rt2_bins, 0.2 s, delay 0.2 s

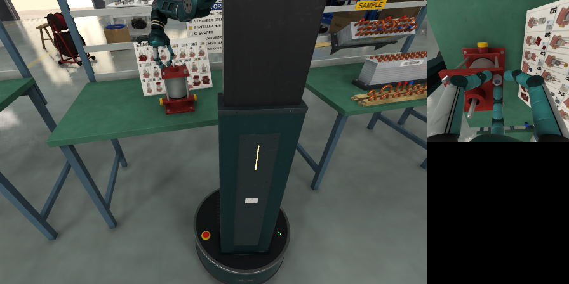R 419 380 991, 4 -2 -100, 94 -33 4, 28, tips 0 -22 153, 19 11 152, -20 11 153. Base. Camera -659 124 1328, 79 2 -62, 0 -100 -3

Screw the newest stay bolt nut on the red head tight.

0 128 128 128 129 127 129 208 128 128 128 128 128 128 128 128 128 128 128 128
